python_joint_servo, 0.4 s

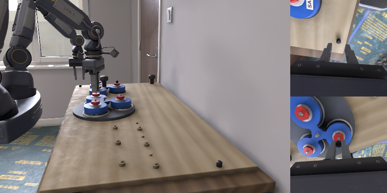R joints -35 29 -20 103 -12 56 44, 431 -107 129, 0 0 -100, -34 -94 0, 14. L joints 27 13 -10 112 -20 45 -108, 329 434 73, 0 0 -100, -100 -9 0, 35. Torso joints 518. Base. Camera 448 -1061 358, 18 95 -27, 98 -19 0
right.servo_j([-0.616, 0.509, -0.349, 1.803, -0.204, 0.970, 0.768])
right.gripper.move(0.014)
left.servo_j([0.474, 0.218, -0.167, 1.959, -0.348, 0.785, -1.890])
left.gripper.move(0.035)
torso.move(0.518)
base.move(0.000, 0.000, 0.000)

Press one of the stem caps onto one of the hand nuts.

right.servo_j([-0.611, 0.519, -0.349, 1.817, -0.204, 0.946, 0.770])
right.gripper.move(0.000)
left.servo_j([0.474, 0.218, -0.167, 1.960, -0.348, 0.785, -1.889])
